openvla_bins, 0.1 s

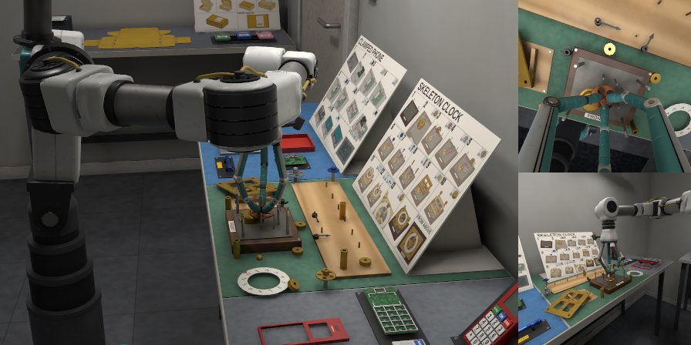R 5 69 1442, -1 93 38, -9 38 -92, 7, tips 0 -11 200, 8 4 200, -8 4 200. Camera 683, -1 -92 -38

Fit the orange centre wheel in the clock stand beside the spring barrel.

128 129 128 128 128 128 0 128 128 128 128 128 128 128 128 128
